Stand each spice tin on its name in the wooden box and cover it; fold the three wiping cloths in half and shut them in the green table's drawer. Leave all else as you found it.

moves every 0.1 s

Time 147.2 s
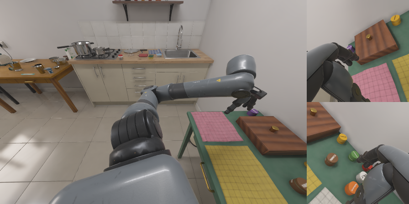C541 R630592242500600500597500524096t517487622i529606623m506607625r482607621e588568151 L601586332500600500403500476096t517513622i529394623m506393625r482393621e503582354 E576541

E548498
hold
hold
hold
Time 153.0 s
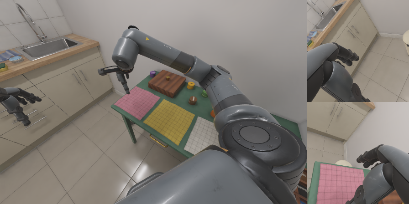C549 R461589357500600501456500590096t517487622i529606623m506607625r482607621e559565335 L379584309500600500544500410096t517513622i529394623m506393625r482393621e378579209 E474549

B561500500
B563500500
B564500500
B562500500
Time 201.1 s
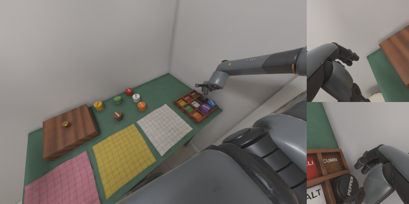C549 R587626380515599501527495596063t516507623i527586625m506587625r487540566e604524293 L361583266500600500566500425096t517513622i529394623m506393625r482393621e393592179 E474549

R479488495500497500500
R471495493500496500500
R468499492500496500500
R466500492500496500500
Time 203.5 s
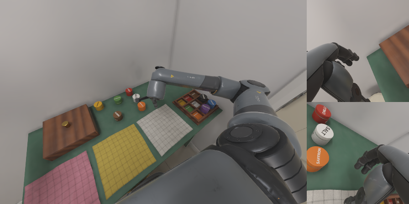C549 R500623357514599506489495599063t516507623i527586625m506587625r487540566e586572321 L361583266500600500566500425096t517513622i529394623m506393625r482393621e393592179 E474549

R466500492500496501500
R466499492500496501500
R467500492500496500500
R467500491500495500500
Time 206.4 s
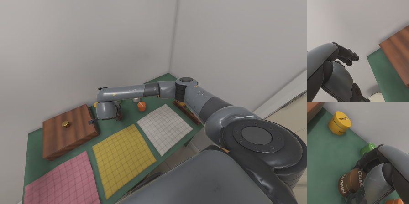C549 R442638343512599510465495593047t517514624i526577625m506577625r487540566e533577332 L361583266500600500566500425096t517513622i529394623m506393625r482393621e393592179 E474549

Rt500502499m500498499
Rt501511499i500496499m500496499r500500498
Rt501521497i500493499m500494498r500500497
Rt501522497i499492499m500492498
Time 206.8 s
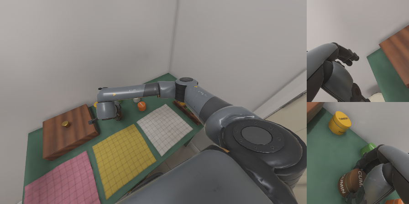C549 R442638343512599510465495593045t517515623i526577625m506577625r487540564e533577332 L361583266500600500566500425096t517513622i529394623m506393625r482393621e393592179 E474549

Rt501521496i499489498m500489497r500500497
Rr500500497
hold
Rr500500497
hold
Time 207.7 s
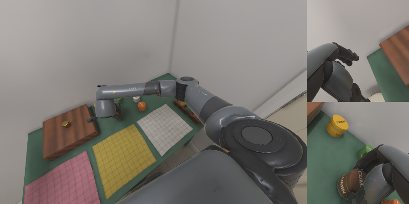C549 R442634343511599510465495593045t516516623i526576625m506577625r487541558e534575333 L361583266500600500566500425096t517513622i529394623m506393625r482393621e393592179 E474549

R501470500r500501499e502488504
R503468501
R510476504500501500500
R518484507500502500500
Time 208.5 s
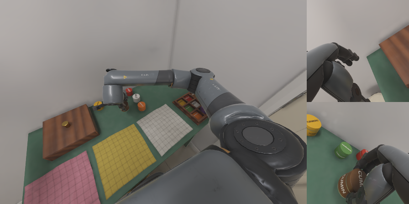C549 R457619348511599509471495596044t516516623i526576625m506577625r487542557e547568336 L360583266500600500566500425096t517513622i529394623m506393625r482393621e393592179 E474549

R533500513500504499500e529500497
R533500512500504499500e530495497
R533499512500505500500e529492496
R533500512500505500500e529494494
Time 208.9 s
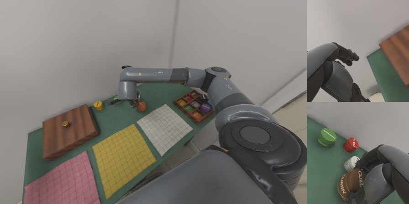C549 R472619354512599508478494597044t516516623i526576625m506577625r487542557e561566334 L361583266500600500566500425096t517513622i529394623m506393625r482393621e393592179 E474549

R533500512500504500500
R533500512500505499500t503520496r500501499
R533499512500505499500
R533500512499505500500
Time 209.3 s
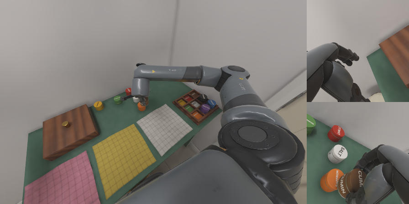C549 R486620359513599508485494599045t517515623i526576625m506576625r486543556e573562331 L360583266500600500566500425096t517513622i529394623m506393625r482393621e393592179 E474549

R532499512500505500500
R532499512500504500500
R533499512500504500500
R534500512500505499500
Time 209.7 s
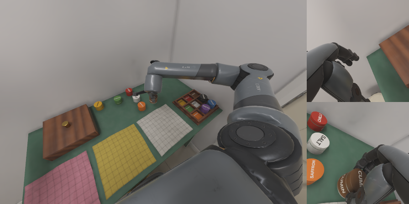C549 R501619365513599506491495599045t517515623i526576625m506576625r486543556e585557325 L361583266500600500566500425096t517513622i529394623m506393625r482393621e393592179 E474549

R533500512500505500500
R532500512500504500500
R533499512500504500500
R533499513500505500500
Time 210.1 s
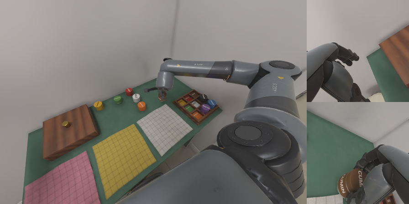C549 R515619370514599505498495600045t517515623i526576625m506576625r486543556e593551319 L360583266500600500566500425096t517513622i529394623m506393625r482393621e393592179 E474549

R533500513500505500500
R532500512500505500500
R532499512500505500500
R533499512500504500500
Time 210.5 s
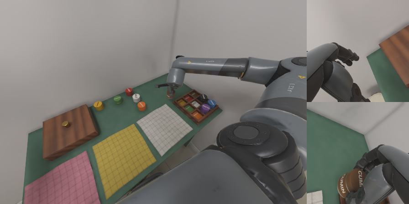C549 R530619376514599504506495600045t517515623i526576625m506576625r486543556e599546312 L360583266500600500566500425096t517513622i529394623m506393625r482393621e393592179 E474549

R533500512500504500500
R533500512500505500500
R533500512500505499500
R533500512500505499500t501521496
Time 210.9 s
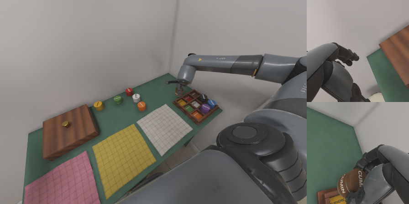C549 R544620381515599503513495599045t517515623i526576625m506576625r486543556e603541307 L360583266500600500566500425096t517513622i529394623m506393625r482393621e393592179 E474549

R533499512500505500500
R533499512500504500500
R533499512501504500500
R533500512501505500500
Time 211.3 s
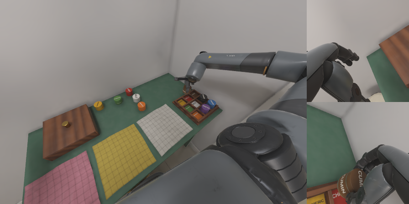C549 R559619387515599502519495598044t517515623i526576625m506576625r486543556e605537302 L360583266500600500566500425096t517513622i529394623m506393625r482393621e393592179 E474549

R533500512500505500500
R532500512500504500500
R529504511500504500500
R524510509500504500500
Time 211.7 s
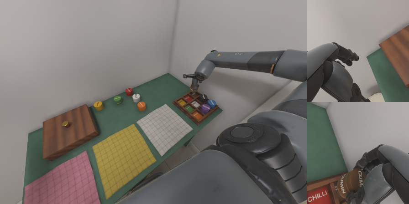C549 R573620392515599501526495596044t517515623i526576625m506576625r486543556e605536301 L360583266500600500566500425096t517513622i529394623m506393625r482393621e393592179 E474549

R515516506
R508520503
R503519502
R501513501
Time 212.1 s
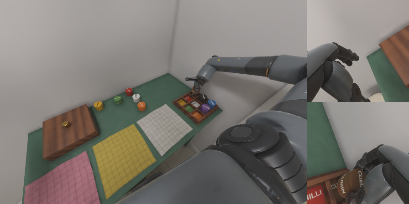C549 R578628394515599501528495596044t517515623i526576625m506576625r486543556e605540303 L360583266500600500566500425096t517513622i529394623m506393625r482393621e393592179 E474549

R500507500
hold
hold
R500499500
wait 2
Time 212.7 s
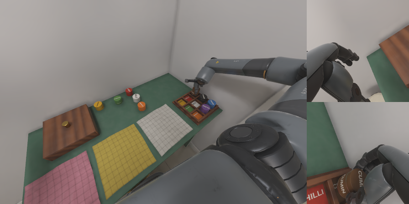C549 R578630394515599501528495596044t517515623i526576625m506576625r486543556e605541303 L360583266500600500566500425096t517513622i529394623m506393625r482393621e393592179 E474549

R501500500
R501502499
R501504499
R501505499
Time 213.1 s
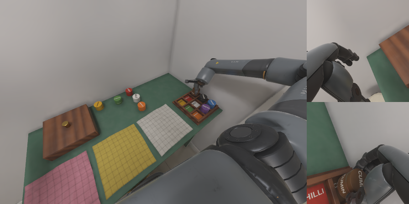C549 R578631394515599501528495596044t517515623i526576625m506576625r486543556e605541303 L360583266500600500566500425096t517513622i529394623m506393625r482393621e393592179 E474549

R501505499
R500505500
R499505500
R499505500
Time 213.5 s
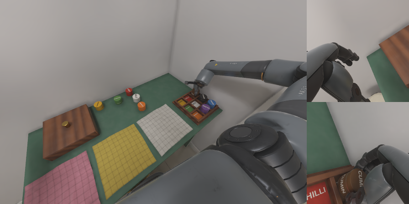C549 R578634394515599501528495596044t517515623i526576625m506576625r486543556e605542304 L360583266500600500566500425096t517513622i529394623m506393625r482393621e393592179 E474549

R500505500
R500505500
R500505500
R500505500
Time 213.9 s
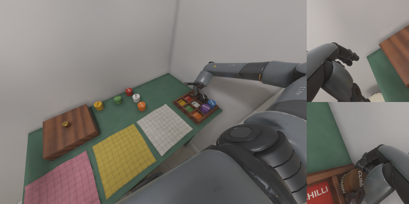C549 R578636394515599501528495596044t516515623i526576625m506576624r486543556e605543305 L360583266500600500566500425096t517513622i529394623m506393625r482393621e393592179 E474549

R500504499
R500499500
R500499500
R500500500
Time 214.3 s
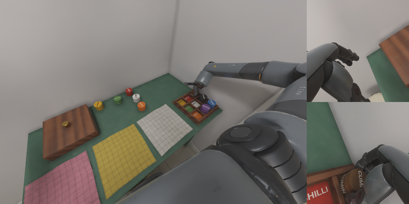C549 R578636394515599501528495596044t516515623i526576625m506576624r486543556e605543304 L360583266500600500566500425096t517513622i529394623m506393625r482393621e393592179 E474549

hold
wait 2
Rt501512499i500494500m500493499
Rt500502500i500499500m500499500
Rt500499500i500501500m500501500
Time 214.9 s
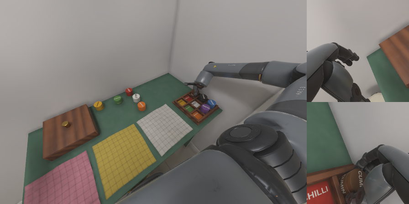C549 R578636394515599501528495596046t516515623i526576625m506577625r486543556e605543305 L360583266500600500566500425096t517513622i529394623m506393625r482393621e393592179 E474549

Rt500499500i500502500m500502500
Rt500499500i500502500m500502500
Rt500498500i500503500m500502500
Rt500493500i501507500m500507500r500499503
Ri501508500m500507500r500498506
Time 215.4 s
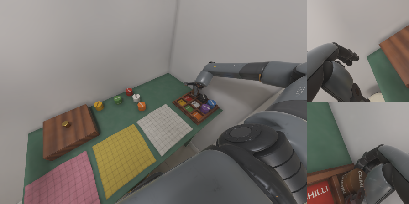C549 R578636394515599501528495596057t516509623i527583625m506582625r487542558e605543305 L360583266500600500566500425096t517513622i529394623m506393625r482393621e393592179 E474549

Rt501496500m500506500r500497506
Ri500502500r500498506
Rr500499505
hold
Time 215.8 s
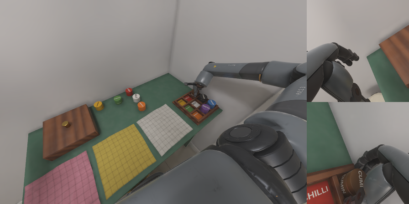C549 R578636394515599501528495596063t517507623i527586625m506586625r487540565e605543305 L360583266500600500566500425096t517513622i529394623m506393625r482393621e393592179 E474549

hold
R500495500
R500489500
R500481500
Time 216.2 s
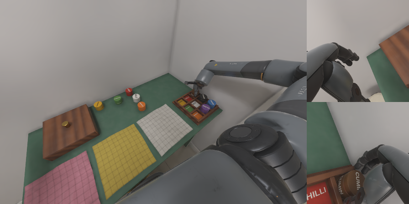C549 R578633394515599501528495596063t517507623i527586625m506586625r487540566e605542304 L360583266500600500566500425096t517513622i529394623m506393625r482393621e393592179 E474549

R499476500
R494476499500499500500
R487479498
R478488498499497501500
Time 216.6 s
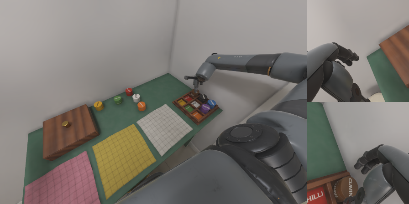C549 R574623393515599501526495596063t517507623i527586625m506586625r487540566e605538302 L360583266500600500566500425096t517513622i529394623m506393625r482393621e393592179 E474549

R471495498499496501500
R467499497500496501500
R466500496500496502500
R465499496499495502500
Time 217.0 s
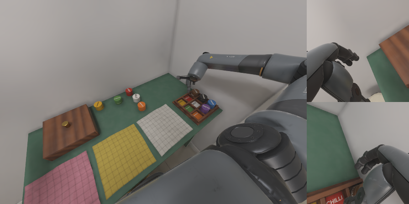C549 R559622392512599502520496598063t517507623i527586625m506586625r487540566e604541305 L361583266500600500566500425096t517513622i529394623m506393625r482393621e393592179 E474549

R465499497499495501500
R466501497500496501500
R466500497500496501500
R465500496500496502500
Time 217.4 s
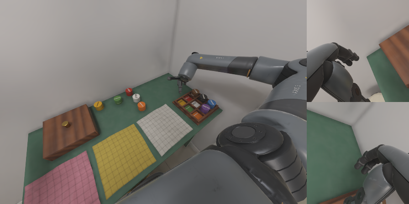C549 R544622390511599502513497599063t517507623i527586625m506586625r487540566e601546310 L361583266500600500566500425096t517513622i529394623m506393625r482393621e393592179 E474549

R465500496499496502500
R466500496499495501500
R466500497500495501500
R466500497500496501500
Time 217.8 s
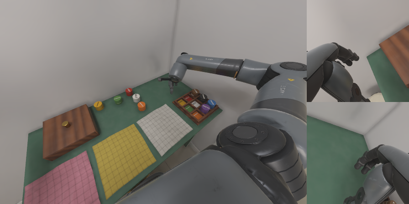C549 R529622389509600502507498600063t517507623i527586625m506586625r487540566e597551315 L360583266500600500566500425096t517513622i529394623m506393625r482393621e393592179 E474549

R466500496500496502500
R466500496500496502500
R466500496499495501500
R465500497499495501500
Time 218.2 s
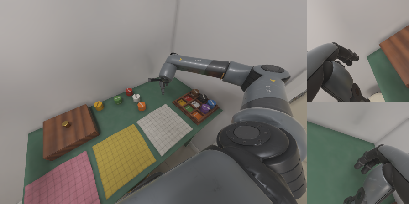C549 R513622387506600501500499600063t517507623i527586625m506586625r487540566e590557321 L360583266500600500566500425096t517513622i529394623m506393625r482393621e393592179 E474549

R465500497500496501500
R466500497500496502500
R466500496500496502500
R466499496500496501500
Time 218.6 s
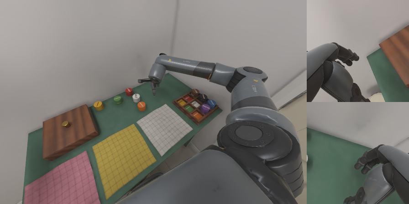C549 R498622385504600501494499600063t517507623i527586625m506586625r487540566e582561327 L360583266500600500566500425096t517513622i529394623m506393625r482393621e393592179 E474549

R466500496500495501500
R466500496500495502500
R466500497499496502500
R466500497499496501500
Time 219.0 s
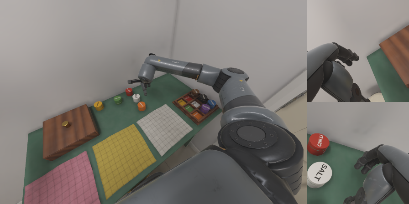C549 R483623384502600500487500599063t517507623i527586625m506586625r487540566e572565331 L360583266500600500566500425096t517513622i529394623m506393625r482393621e393592179 E474549

R466500496500496501500
R467501496500496502500
R471505497500496502500
R481515498500497501500
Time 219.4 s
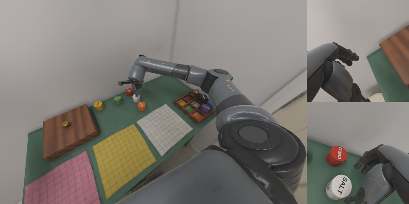C549 R469624382501600500481500598063t517507623i527586625m506586625r487540566e561568334 L361583266500600500566500425096t517513622i529394623m506393625r482393621e393592179 E474549

R490523499
R496526499
R500526500
R501520500
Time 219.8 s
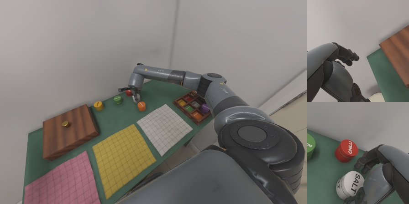C549 R468636382501600500481500598063t517507623i527586625m506586625r487540566e558572333 L361583266500600500566500425096t517513622i529394623m506393625r482393621e393592179 E474549

R500513500
R500507499
hold
hold
hold
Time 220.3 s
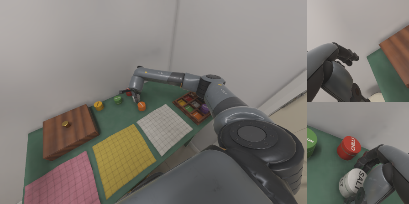C549 R468638382500600500481500598063t517507623i527586625m506586625r487540566e558574333 L361583266500600500566500425096t517513622i529394623m506393625r482393621e393592179 E474549

Rt500507500i500496500m500494500
Rt500512500i499490500m500489500
Rt500513500i499489500m500488500
Rt500505500i499490500m500495500
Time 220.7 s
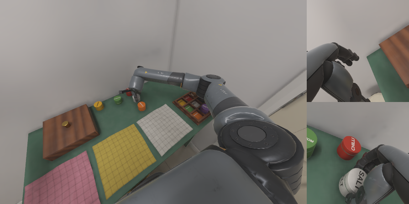C549 R468638382500600500481500598047t517515624i526578625m506578625r487540566e558574333 L361583266500600500566500425096t517513622i529394623m506393625r482393621e393592179 E474549

Rt500501500i500499499m500498499
Rt501510499i500497499m500496498r500500499
Rt501519497i500494498m500492497r500500497
Rt502521497i499491499m500491498
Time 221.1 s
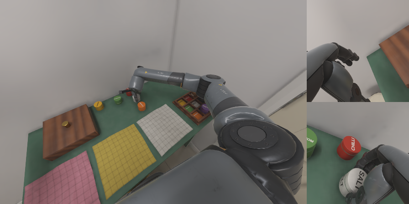C549 R468638382500600500481500598045t517516623i526578624m506577624r487540564e558574333 L361583266500600500566500425096t517513622i529394623m506393625r482393621e393592179 E474549

R500500500t501520496i499490499m500490498r500500497
Rm500489498r500500497
Ri499489499
Rt502519497r500500497
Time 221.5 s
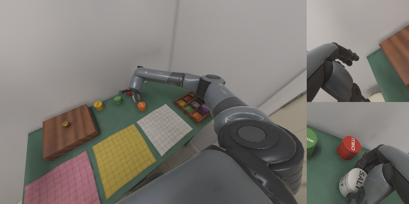C549 R468638382500600500481500598045t516516623i526577625m506577625r487540561e558574333 L361583266500600500566500425096t517513622i529394623m506393625r482393621e393592179 E474549

hold
R500497500r500501497
R500492500
R500485500
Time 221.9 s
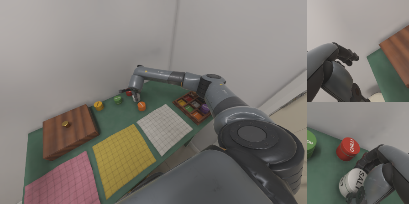C549 R468636382500600500481500598045t516516623i526577625m506577625r487541558e558573333 L361583266500600500566500425096t517513622i529394623m506393625r482393621e393592179 E474549

R500479500t503520496i499491498r500501499
R501473501
R501469500
R505471499i499490499r500501499
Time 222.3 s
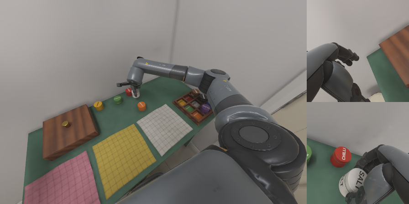C549 R468624382500600500481500598045t517516623i526577624m506577625r487542557e559568334 L361583266500600500566500425096t517513622i529394623m506393625r482393621e393592179 E474549

R513478498500501500500
R521488497500502500500
R529495497500503500500
R533499496500503500500
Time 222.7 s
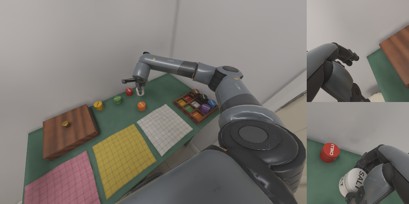C549 R479619381500600501484499599045t517516623i526577625m506577625r486543557e567564333 L361583266500600500566500425096t517513622i529394623m506393625r482393621e393592179 E474549

R533500495499503500500
R533500495499503500500
R534499496500503500500
R534499496500503500500
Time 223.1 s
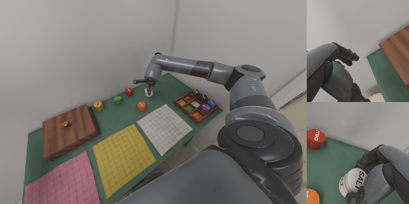C549 R493619379500600500489500599045t517516623i526577625m506577625r486543557e580560328 L361583266500600500566500425096t517513622i529394623m506393625r482393621e393592179 E474549

R533500496500503500500
R533500495500504499500
R533500495499504500500
R534500496499503500500t501520496
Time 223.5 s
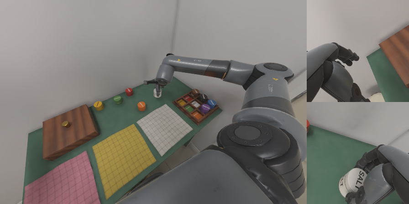C549 R508619377500600500494500600045t517516623i526577625m506577625r486543557e591555321 L361583266500600500566500425096t517513622i529394623m506393625r482393621e393592179 E474549

R534499496500503500500
R533499496500503500500
R533500495500503500500
R534500495500503499500
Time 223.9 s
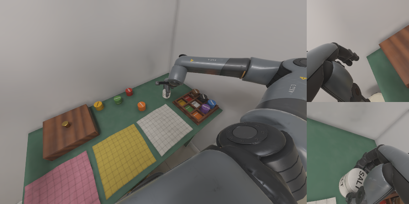C549 R523619375500600500498500600045t517516623i526577625m506577625r486543557e599547312 L360583266500600500566500425096t517513622i529394623m506393625r482393621e393592179 E474549

R534500495499503499500
R533499496499504500500
R533499496500504500500
R534500496500503500500
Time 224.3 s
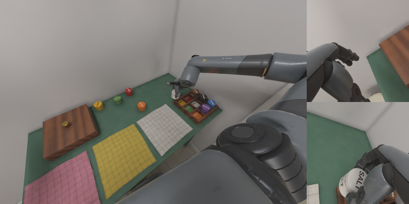C549 R538619373500600500504500600045t517516623i526577625m506577625r486543557e604538303 L360583266500600500566500425096t517513622i529394623m506393625r482393621e393592179 E474549

R534500495500503500500
R534500495500503500500
R533499496500503500500
R533499496500503500500
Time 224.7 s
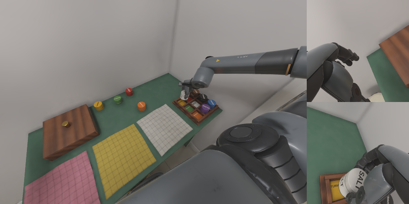C549 R553619371500600500508500600045t517516623i526577625m506577625r486543557e606528294 L360583266500600500566500425096t517513622i529394623m506393625r482393621e393592179 E474549

R534500496500504500500
R534500496500504500500
R534500495500503500500
R531502496500503499500
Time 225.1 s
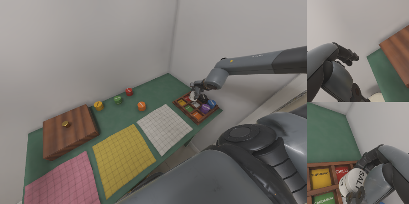C549 R568619370500600500513500599045t517516623i526577625m506577625r486543557e605520286 L360583266500600500566500425096t517513622i529394623m506393625r482393621e393592179 E474549

R526507497
R518514499499502500500
R510520501
R505520501500500500500
